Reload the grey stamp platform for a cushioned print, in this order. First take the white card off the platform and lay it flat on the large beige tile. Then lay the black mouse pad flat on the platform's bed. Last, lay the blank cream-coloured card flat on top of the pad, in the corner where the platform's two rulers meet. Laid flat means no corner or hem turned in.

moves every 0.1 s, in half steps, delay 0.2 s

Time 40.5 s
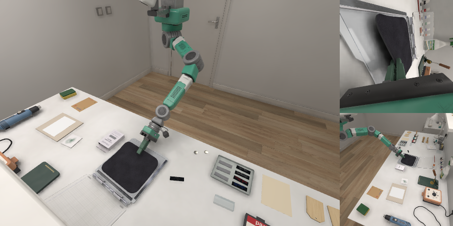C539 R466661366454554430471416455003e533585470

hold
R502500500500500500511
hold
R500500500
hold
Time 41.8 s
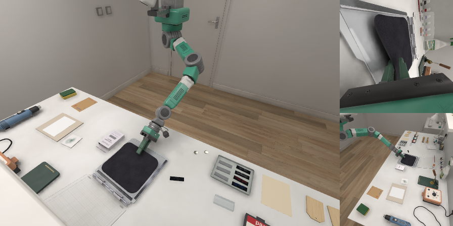C539 R466661366454554430470416454014e535590472

Re513552518
Re509560521
Re504572526
Re496576527
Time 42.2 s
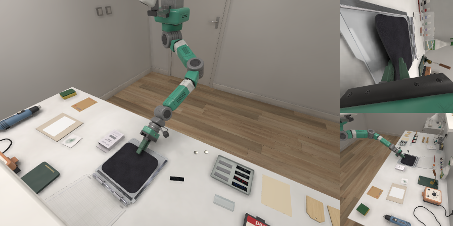C539 R466660366454554430470416454014e538600476

Re488576528
R505502507e493570532
R516500524e512552537
R527492540502500498500
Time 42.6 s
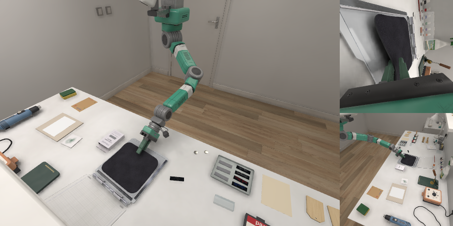C539 R466661366453554430470416454014e537616482

R534480549507500493500
R527466542516500489500
R516450524524500484500
R508442511527500481500
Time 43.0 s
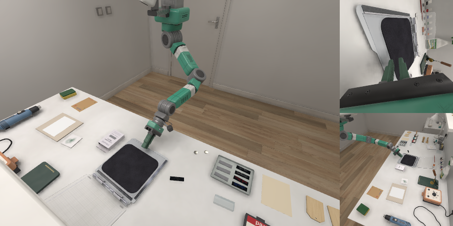C539 R473655376457563435466422448014e545617487

R503444506528500483500
R501460508520500487500
R501480504511500494500
R500496502
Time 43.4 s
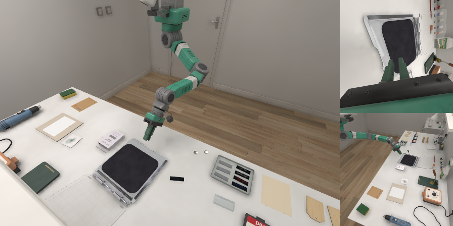C539 R474646378464576445458435437014e545604481

R500500500500500500500
hold
hold
B500502500
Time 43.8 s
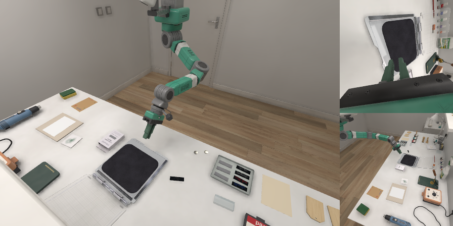C539 R474645378465577446458436436014e544603480

B500507500
B500515500
B500523500
B500530500
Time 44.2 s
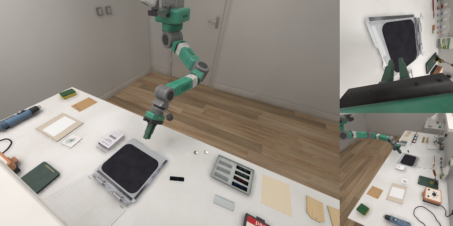C539 R476645377465577446458436436014e547603479

B500537500
B500544500
B500551500
B500556500
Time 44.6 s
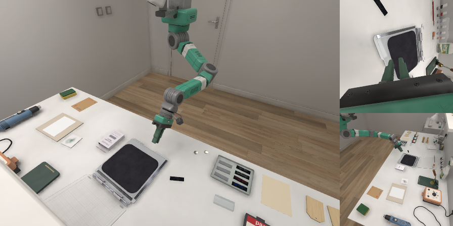C539 R490645369465577446458436436014e561603471

B500560500
B501564501
B501567501
B500570500
